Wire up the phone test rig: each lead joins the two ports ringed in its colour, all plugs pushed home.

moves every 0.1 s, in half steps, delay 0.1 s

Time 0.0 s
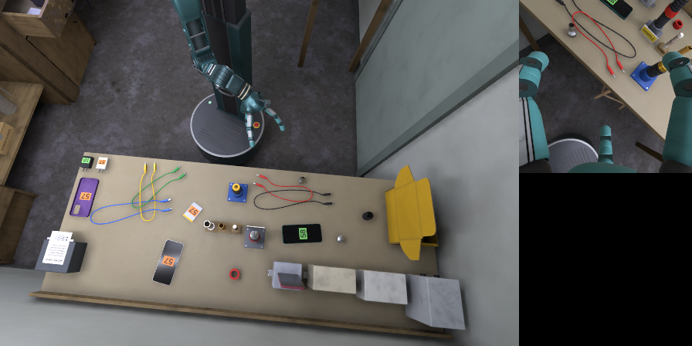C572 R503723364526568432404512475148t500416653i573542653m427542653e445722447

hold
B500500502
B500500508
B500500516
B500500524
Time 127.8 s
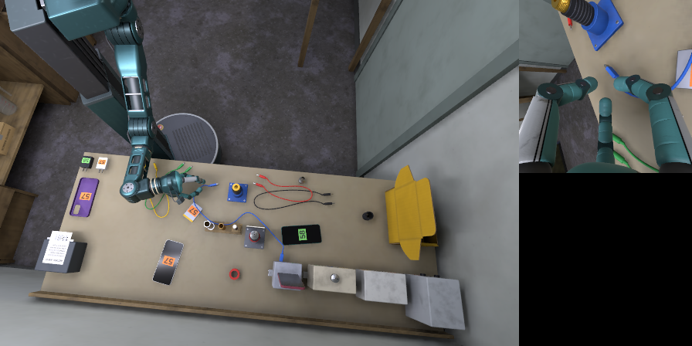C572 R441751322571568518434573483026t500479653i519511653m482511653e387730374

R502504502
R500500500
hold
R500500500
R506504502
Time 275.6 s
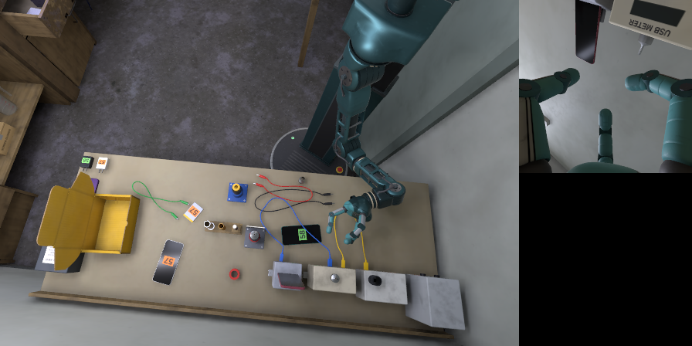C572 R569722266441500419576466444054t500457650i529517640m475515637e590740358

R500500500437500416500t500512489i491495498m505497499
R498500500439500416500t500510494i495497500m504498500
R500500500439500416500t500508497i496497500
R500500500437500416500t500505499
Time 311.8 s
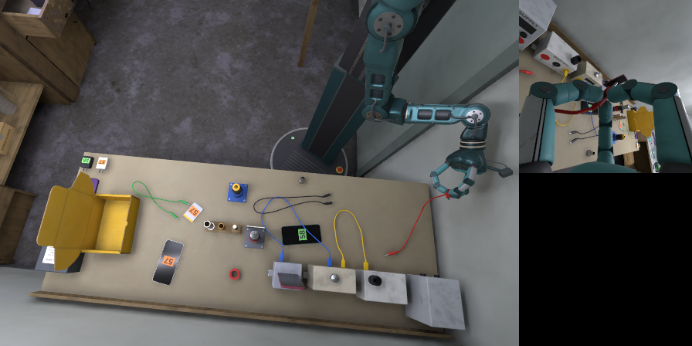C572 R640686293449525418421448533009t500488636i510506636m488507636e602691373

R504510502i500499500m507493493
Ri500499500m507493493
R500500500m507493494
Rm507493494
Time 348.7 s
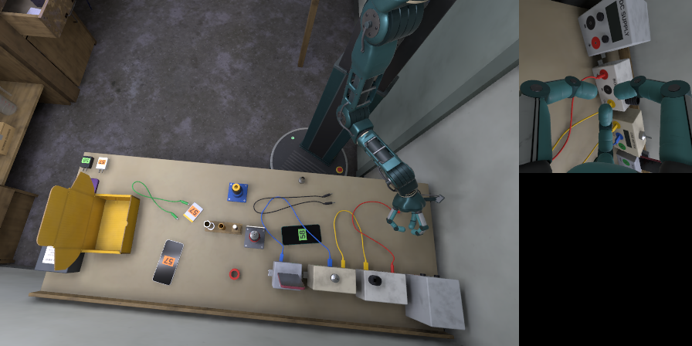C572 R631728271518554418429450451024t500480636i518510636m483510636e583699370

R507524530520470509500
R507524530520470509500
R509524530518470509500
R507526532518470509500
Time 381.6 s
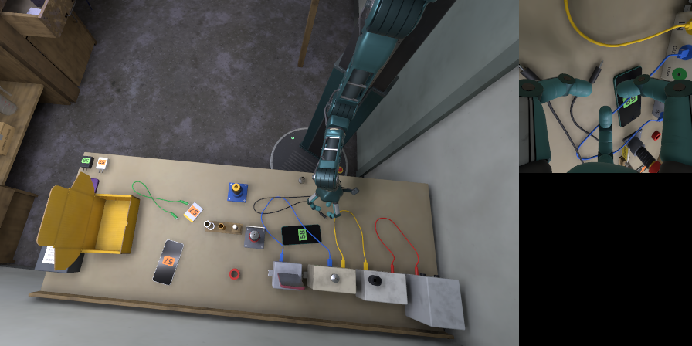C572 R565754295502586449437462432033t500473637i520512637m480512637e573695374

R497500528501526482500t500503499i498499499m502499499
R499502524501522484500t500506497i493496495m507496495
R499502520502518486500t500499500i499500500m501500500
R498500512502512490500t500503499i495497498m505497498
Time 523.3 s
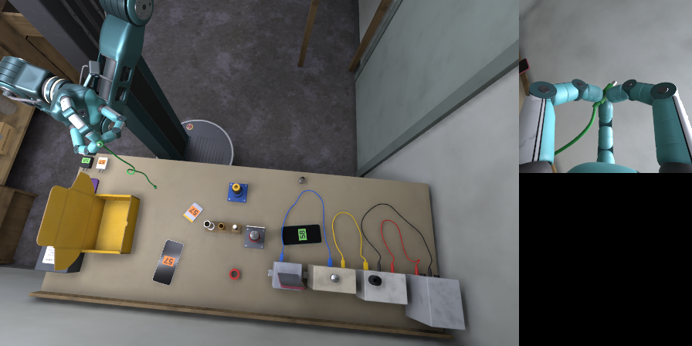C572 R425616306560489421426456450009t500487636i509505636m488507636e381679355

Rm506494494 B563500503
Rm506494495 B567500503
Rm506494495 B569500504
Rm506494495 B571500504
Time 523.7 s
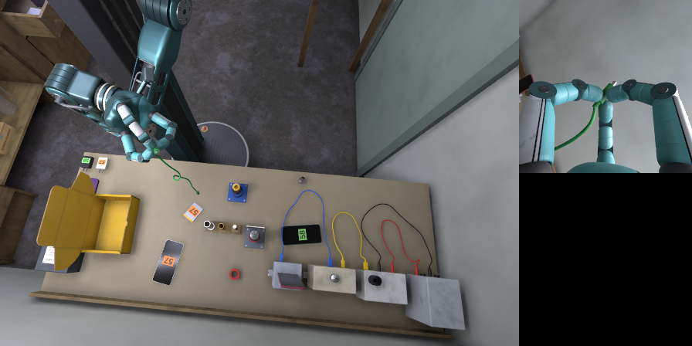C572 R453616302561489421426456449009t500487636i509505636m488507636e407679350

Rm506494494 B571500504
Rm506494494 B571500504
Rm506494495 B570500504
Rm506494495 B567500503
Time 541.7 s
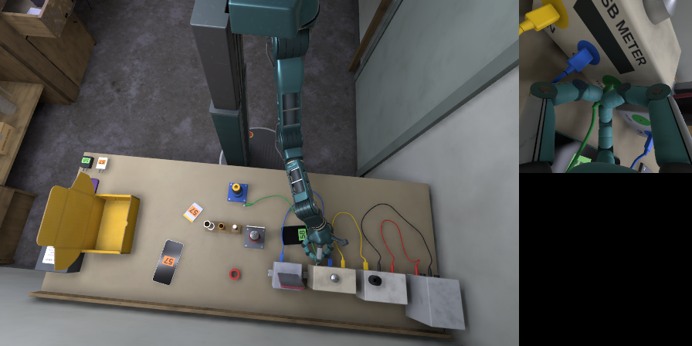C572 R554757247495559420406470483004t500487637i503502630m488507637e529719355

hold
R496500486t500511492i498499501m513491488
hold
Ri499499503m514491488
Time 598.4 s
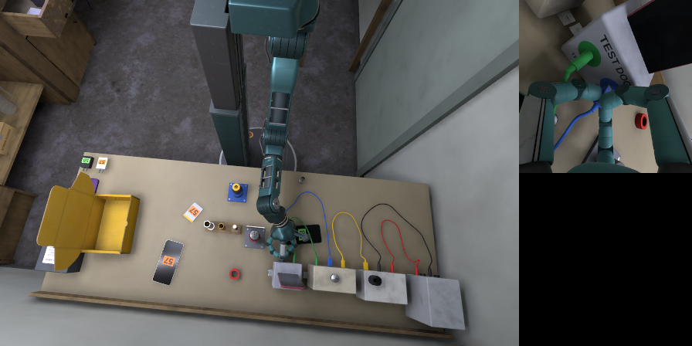C572 R520757250495555417411460479004t500486638i501501629m487507638e516721359

R497492482
hold
R497492482
hold
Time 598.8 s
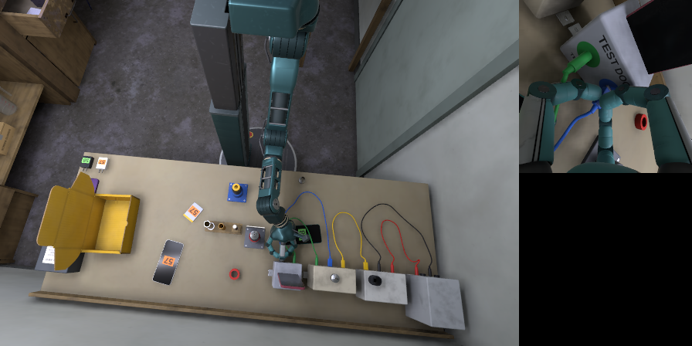C572 R520757249495555417411460479004t500486638i501501629m487507638e516721358

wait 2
R500494490498500500500
R500496494500500500500
R500498496
R500500500
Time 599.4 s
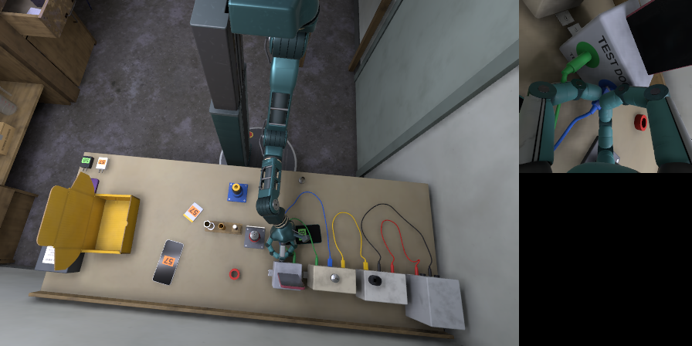C572 R520757249495556417411460478004t500486638i501501629m487507638e516720358

Rt500506495i503502503m509495492
R500500500t500500497i510506506m502499496
Rt500496499i514508507m497502498
Ri513508506
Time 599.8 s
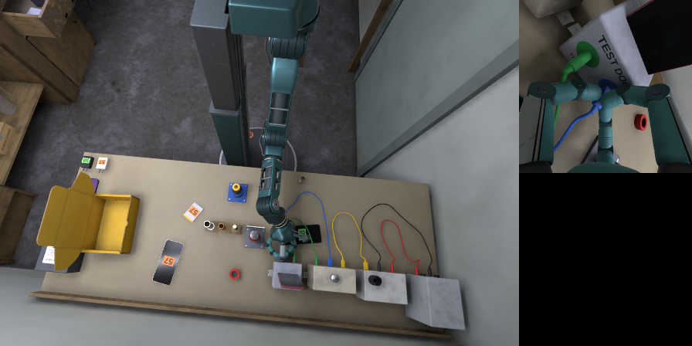C572 R520757249495555417411460479006t500485637i504502631m487507638e516721358

Rt500496500i514508506m497502500
Ri514508506
R500498494i514508506
Ri514508506
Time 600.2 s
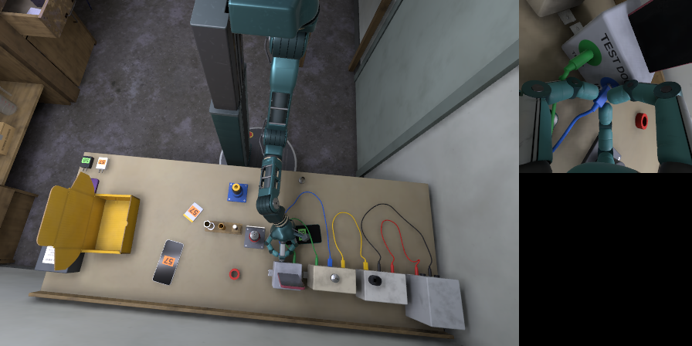C572 R520757250495555417411460479017t500481636i511506633m484509637e516721359

R500498492498500500500i513508506
R500498492492500500500i513508506
R500500492486500502500i513507506
R500502494480500503500i512507506
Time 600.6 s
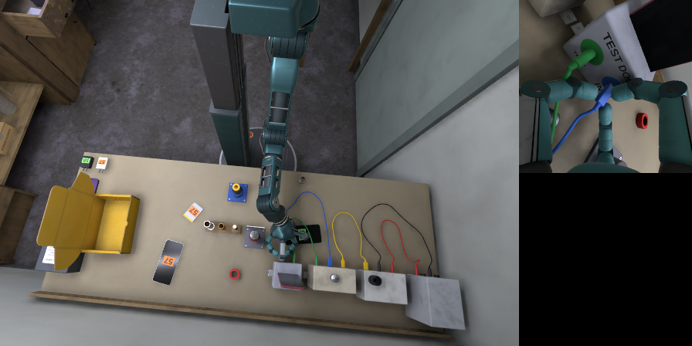C572 R520757250495553415411459480021t500480636i515509635m484510637e516722361

R500508498476500503500t500501500
R500508500474500505500i504502503
R500508504476500505500i501500502
R500508506480500503500i498499500
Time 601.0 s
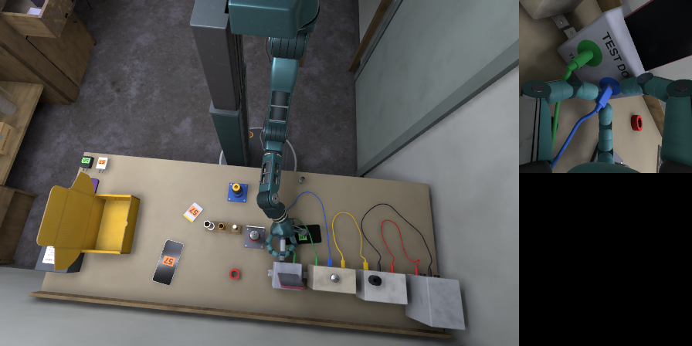C572 R520757250494537407412454488028t500481636i525514640m484510637e517725366

R500506504486500500500i493496497
R500504504492498500500i492495496
hold
R500502500498500502500
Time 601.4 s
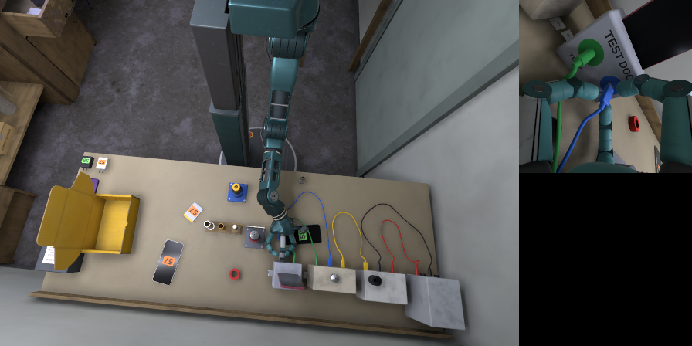C572 R520758250494527404412452492024t500481636i520511638m484510637e517726369

hold
hold
Rt500502501i497498500m503498500
Rt500504501i495497500m505497500
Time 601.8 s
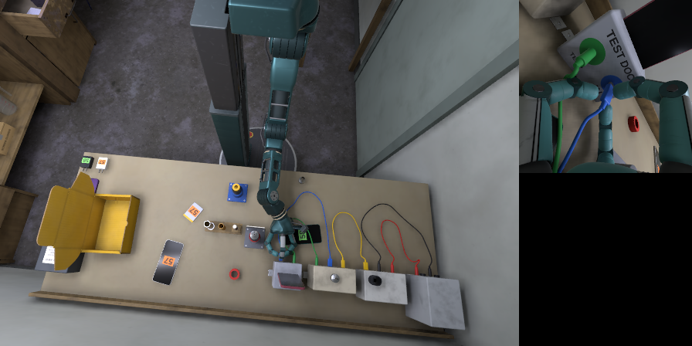C572 R520758250494526404413451493021t500481636i517510637m484509637e517726369

Rt500504500
Rt500505499i495497499m505497499
Rt500502499i495497499m501500499
Rt500503498i495497497m505497497
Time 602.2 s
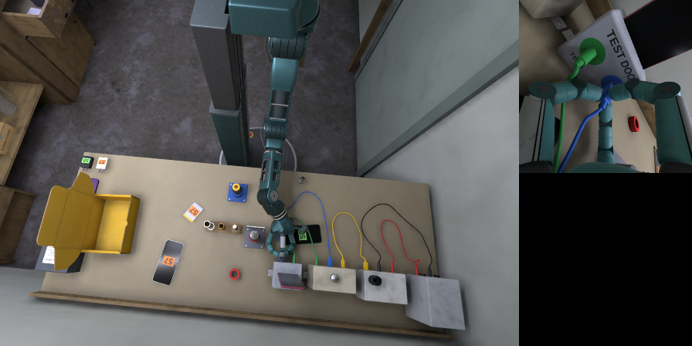C572 R520758250494526404413451493012t500486637i512507637m488507637e517726370

Rt500510493i486492489m514492489
Rt500513490i482490484m518490485
R500502500t500513490i481489483m518490484
Rt500513490i479488481m519489484
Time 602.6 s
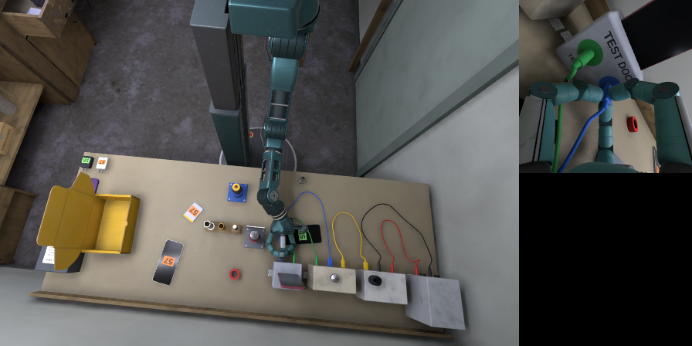C572 R520757250494525403413451493008t500488635i512507637m490506635e517726369

Rt500514489i477487478m520488481
R500506500t500515489i477487477m521488480
R500506498
hold
R500504496
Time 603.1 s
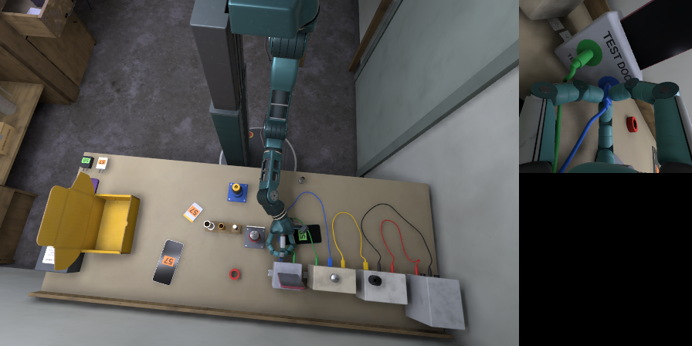C572 R520757250494525403413451493008t500488635i512507637m490506635e517726369

R500504494
R500502494
hold
hold
R500506492
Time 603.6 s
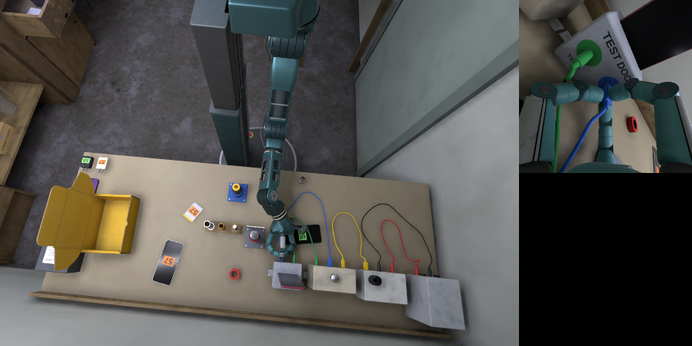C572 R520757250494525403413451493008t500488635i512507637m490506635e517726369

R500508492
R500508490
R500510488
R500510486
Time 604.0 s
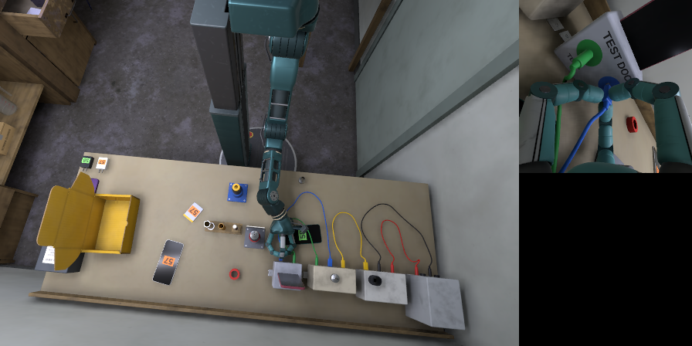C572 R520757250494525403413451493008t500488635i512507637m490506635e517726369

hold
R500508486
hold
hold
R502506488496504500500
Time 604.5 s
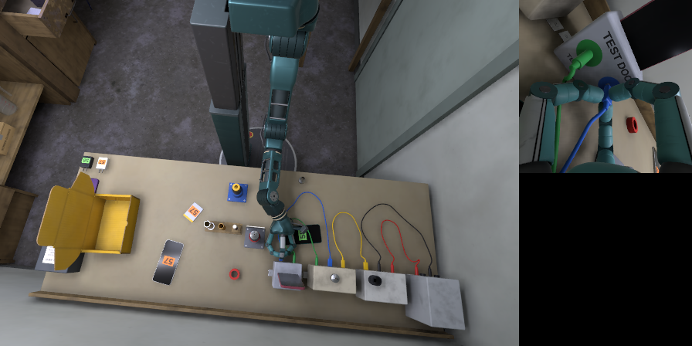C572 R520757250494525403413451493008t500488635i512507636m490506635e517725368

R502504490490508500500
R500504488492506500500
R500504486i476487477m522489481
R499502482
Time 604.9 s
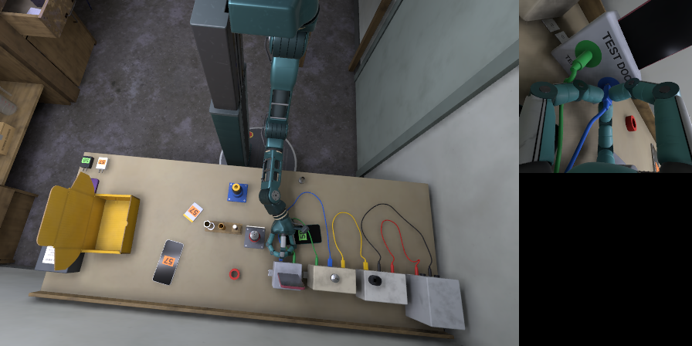C572 R520757250490520402413451499008t500488635i512507636m490506635e518726370

R497502480
R497504478
R497502480
hold
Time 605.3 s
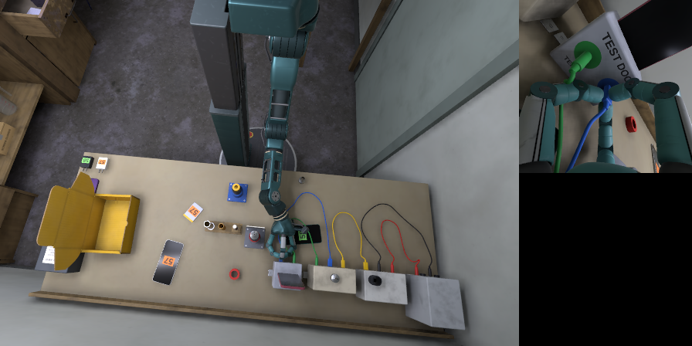C572 R520758249490520402413451499008t500488635i512507636m490506635e518726369

hold
R497504478
hold
R497504476
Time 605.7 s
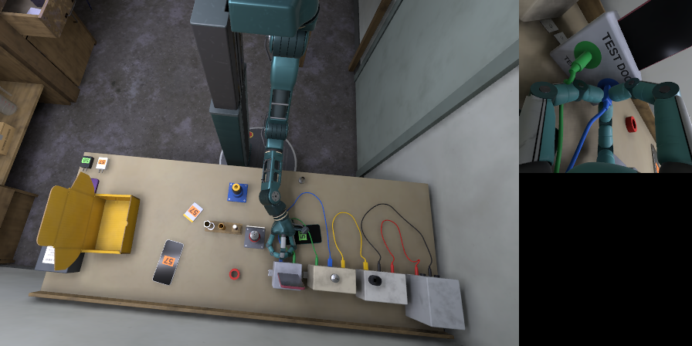C572 R520758249490519402413451499008t500488635i512507636m490506635e518726368

R497504474
hold
hold
R497502482t500515489i477486479
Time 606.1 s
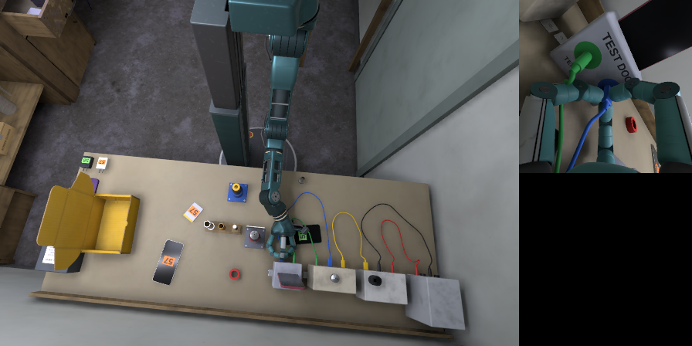C572 R520758249490519402413451499009t500488634i512507636m490506635e518725368

R500502490500500500500
R500502496
R500500502i477487480
Rt500510493i483490486m515491487
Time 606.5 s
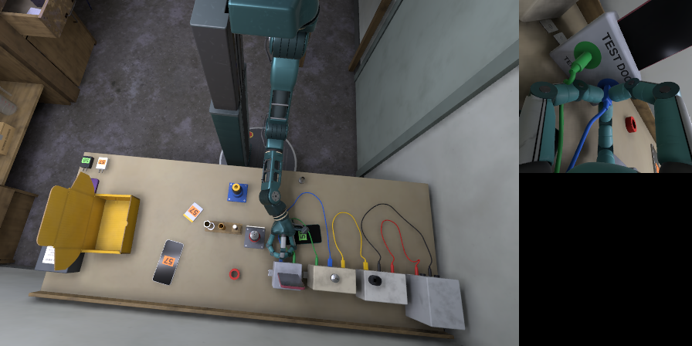C572 R520757249490519402413451499008t500488635i512507636m490506635e518726369

R500502502t500500498i495497495m503498496
Rt500493501i504503499m494503500
Rt500492502i506503500m492504501
Rt500492502i507504500m492504501
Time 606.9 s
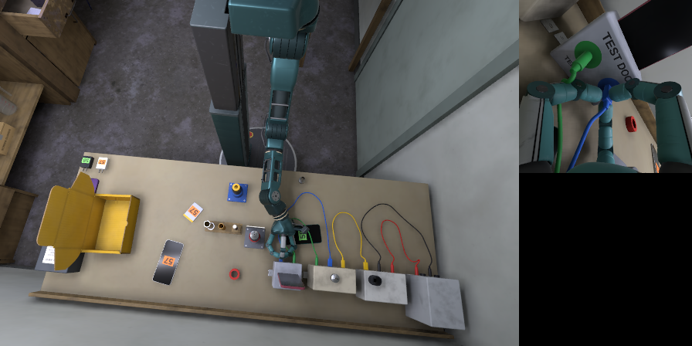C572 R520758249490519402413451499014t500485635i513508636m487507635e518726370

Rt500494502i503502501m496502501
Rt500496501m499500500
hold
R502496508
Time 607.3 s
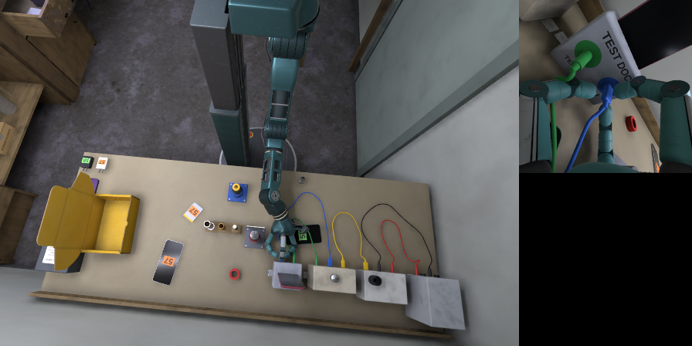C572 R520758249490519402413451499025t500478637i518510637m482510636e518726370

R503492518t500500501
R503486518506498500500t500501500
R500480514512496500500
R500470510520494497500
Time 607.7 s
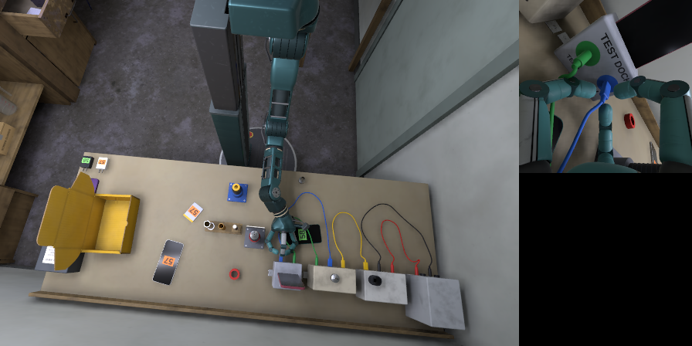C572 R521755252492522403413451496025t500478637i517510637m482510636e518727373

R500460508526492497500t500501500
R498446504530496499500t500502500
R498440502532500499500
R500444500530502497500
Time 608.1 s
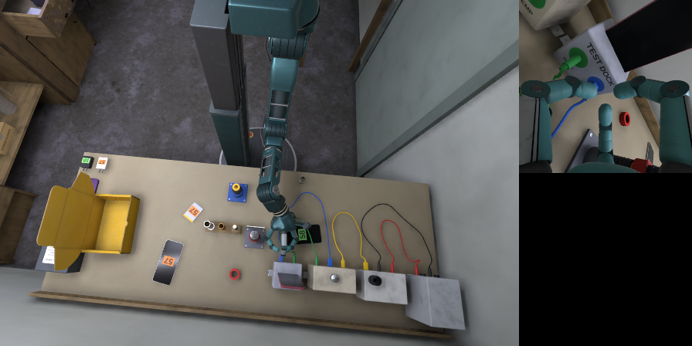C572 R520747254495541409413454484024t500480637i517510637m482510636e517726370

R500456500524502497500
R500470500516502499500
R500480500510500500500
R500492500506500500500
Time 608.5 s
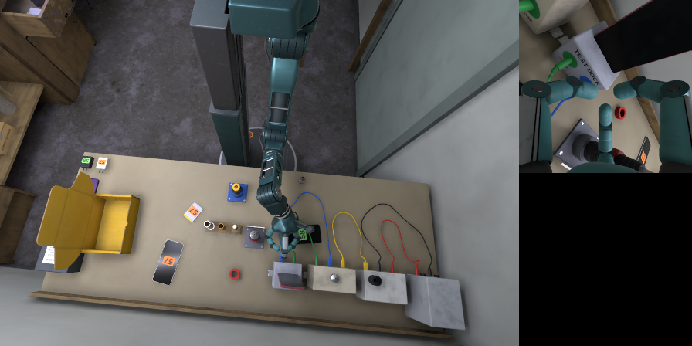C572 R520738254495555416412458478024t500480637i517510637m482510636e516722361

hold
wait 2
R500496500
R500488500e500490500
R500474500e500474500
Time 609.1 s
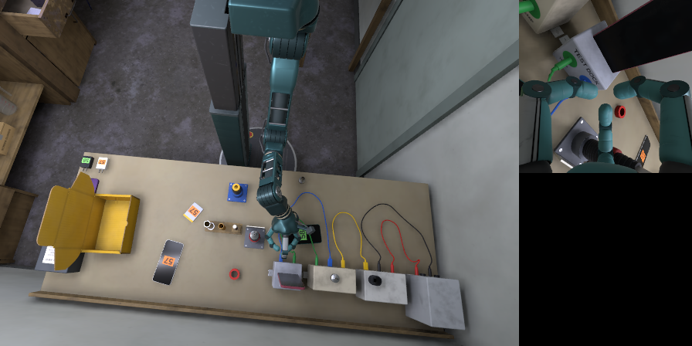C572 R520738254495556417412459478024t500480637i517510637m482510636e516721359

R500462500e500462500
R500452500e500458498
R500450500e500458498
R500452500e500458498
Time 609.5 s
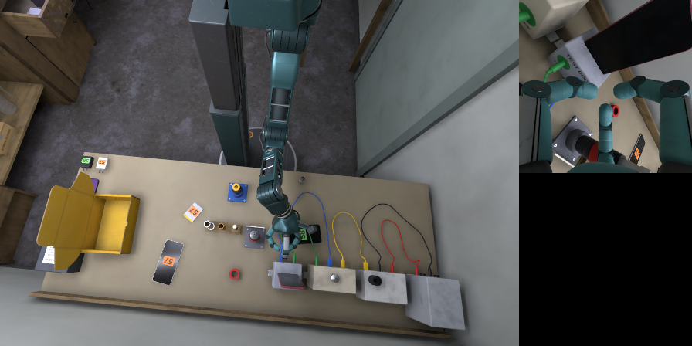C572 R520730254495556417412459478024t500480637i517510637m482510636e516714359

R500456500e500458500
R500458500e500458500
R500460500e500460502
R500462502e500460502
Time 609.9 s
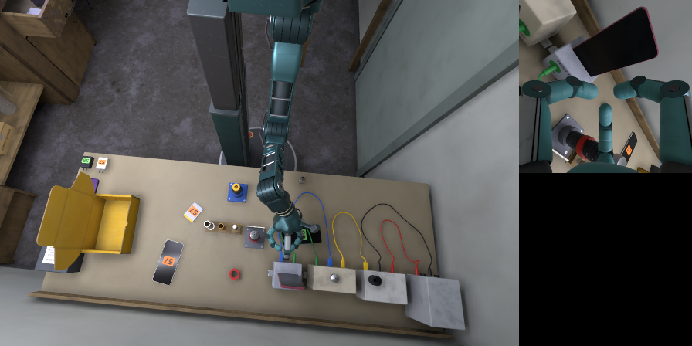C572 R520720254495556417412459478024t500480637i517510637m482510636e516705359

R500460502e500460502
R500460500e500460500
R502462500e500460500
R502462500e500460502
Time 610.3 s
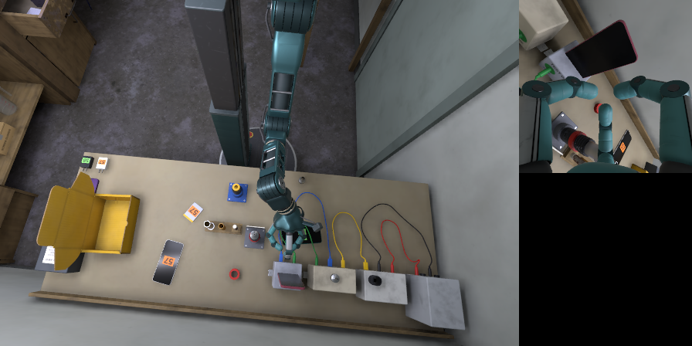C572 R520711254495556417412459478024t500480637i517510637m482510636e516696359

R500460500e500458500
R500460500e500458500
R500466500e500460504
R500478500e500468504
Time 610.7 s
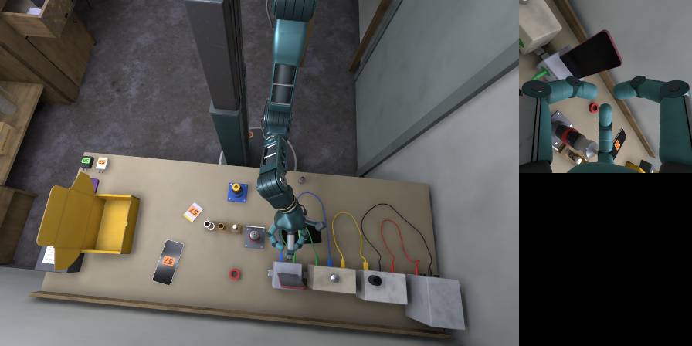C572 R520703254495556417412459478024t500480637i517510637m482510636e516687359

hold
hold
hold
hold
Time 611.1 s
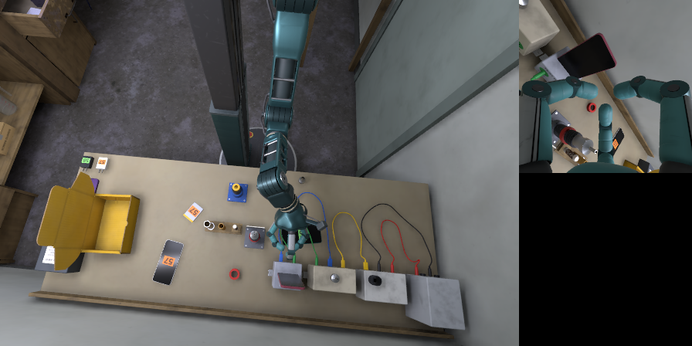C572 R520700254495556417412459478024t500480637i517510637m482510636e516683359

hold
Rt500497503i502501503m498501504
Rt500482512i515509512m485509513
Rt500461517i536521518m465520518
Rt500450512i544525512m456525512
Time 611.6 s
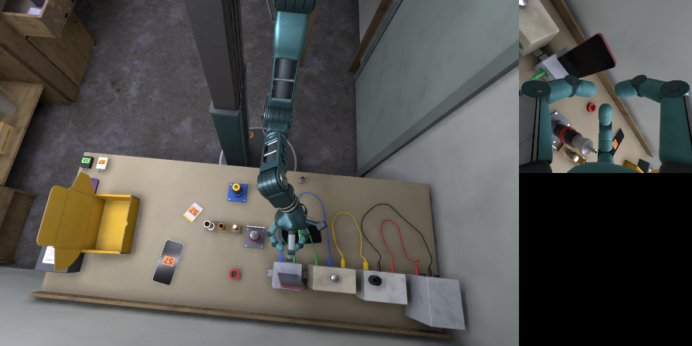C572 R520700254495556417412459478034t500475642i522512642m478513642e516683359

Rt500456503i537521503m463521503
Rt500473498i524514498m476514498
Ri512507498
hold
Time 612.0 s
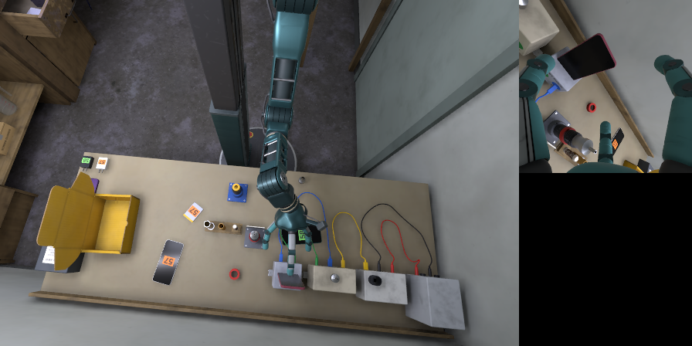C572 R520700254495556417412459478142t500420654i568540654m432539654e516683359

Rt500500499i500500499
R498500504500498502500t500511500i495497500m505497500
R492502508500496506500t500514500i490494500m510494500
R485508517500492510500t500511500i490494500
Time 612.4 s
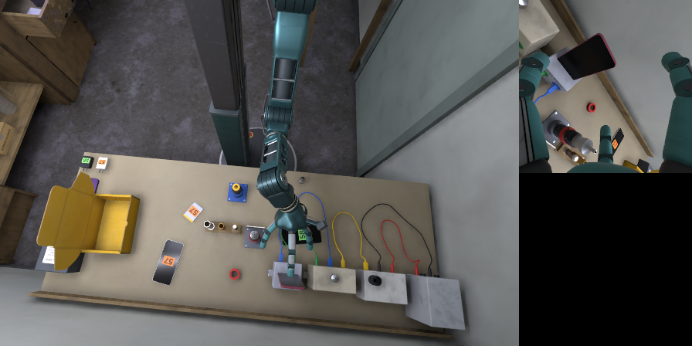C572 R520700255495556417412458477147t500419653i571541653m428541653e516683359

R475512527501488516500t500506499i491495499m508495499
R467516535503484524500t500504499i491495499m509495499
R461520541503480528500t500504500i491495500m509495500
R457522543503480528500t500505500i489494500m510494500
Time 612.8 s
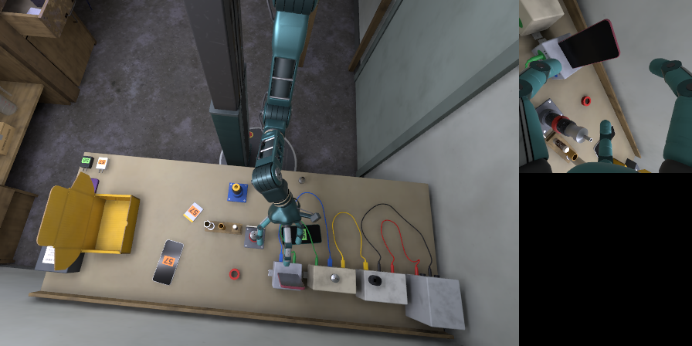C572 R515702260495556417420448469119t500432652i558533652m441534653e515685363

R457522543503480530500t500507500i489494500m510494500
R459522543503478530500t500508500i490494500m510494500
R459522543503478530500t500508500i490494500m510494500
R457522543503480530500t500508500i496497500m509495500
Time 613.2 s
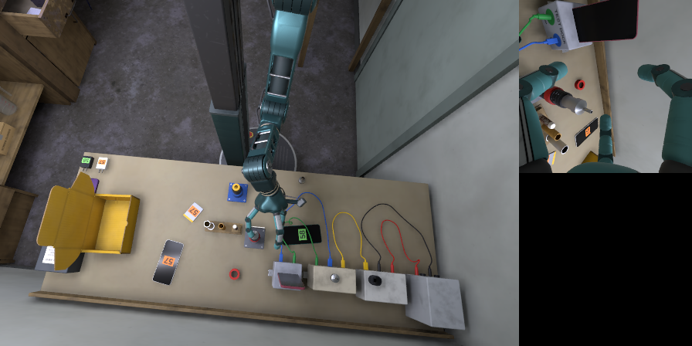C572 R506707269496556418439433457095t500440652i545526652m453527653e513687368

R457522543503480530500t500508500i496497500m504498500
R459522543503480530500t500508500m503498500
R459522543503478530500t500501500m502499500
R459520543503478530500t500504500i493496499m508495499
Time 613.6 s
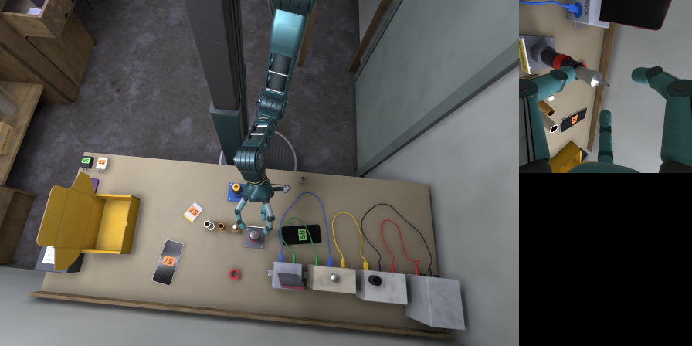C572 R497712278497557418463423448078t500450652i539523652m460523653e513689375

R459520543503480530500i499500500m501500500
R463520539503482526500t500505500
R469516531503486522500
R479512523503490516500
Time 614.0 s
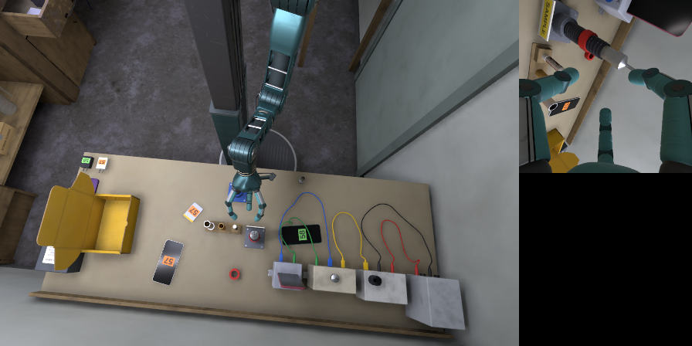C572 R488716288498558419488419443071t500454652i537521652m463521653e513691381

R486508514500494510500
R492504508500496506500
hold
hold
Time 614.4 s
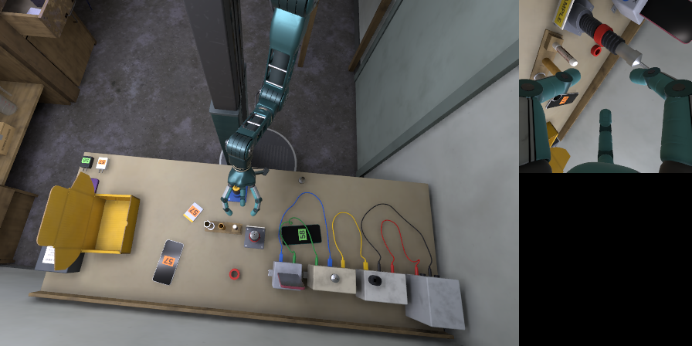C572 R485719291497558419499419442072t500456652i538522652m462522653e514692384

hold
B497500500
B491500499
B481500498
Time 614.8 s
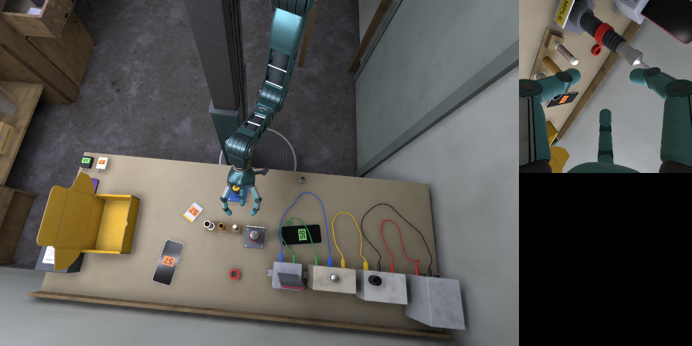C572 R484718291497558419499419442072t500456652i538522652m462522653e513692384

B472500497
B463500496
B455500495
B447500494
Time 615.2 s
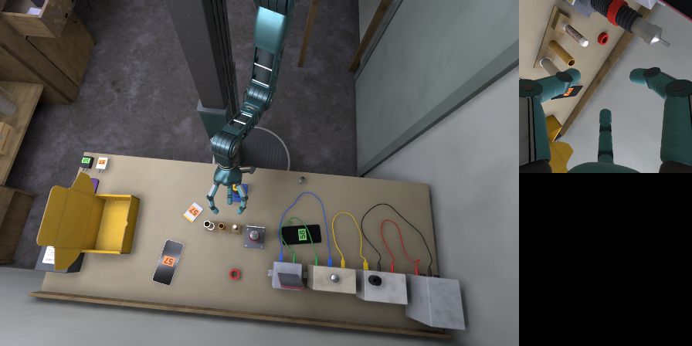C572 R471718293496558419499419442072t500456652i538522652m462522653e502692385

B442500494
B437501494
B434501494
B431500495
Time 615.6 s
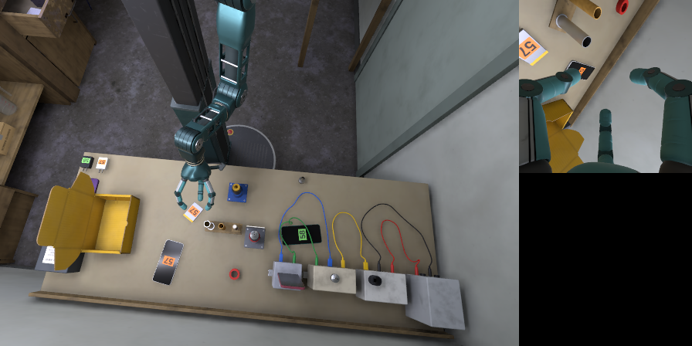C572 R443718297495558419498419442072t500456652i538522652m462522653e478692388

B430500496
B430500494
B432501493
R502500500 B435501494
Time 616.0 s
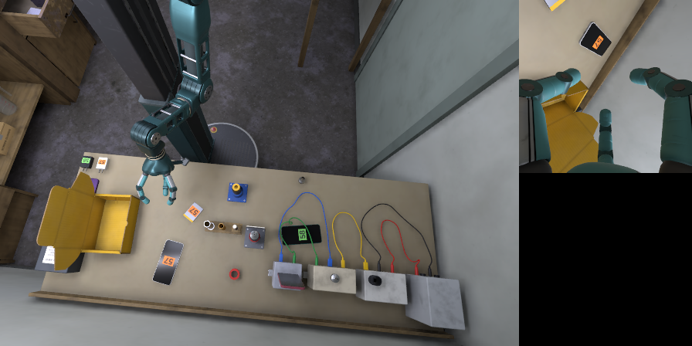C572 R411718302494558419497419442072t500456652i538522652m462522653e448692393

B440500496
B445500498
B452500496
B459500496
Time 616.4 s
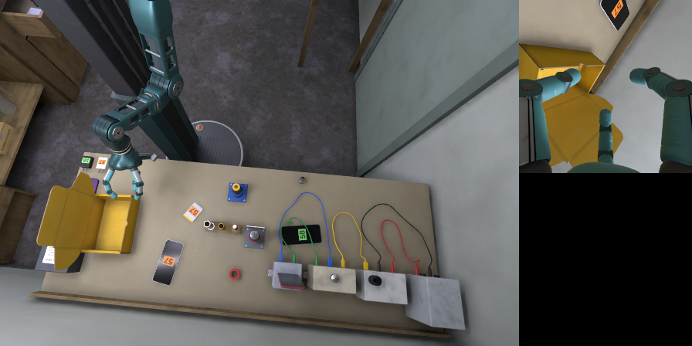C572 R385718307493558419496419442072t500456652i538522652m462522653e421692397

B467500497
B476500497
B486500498
hold
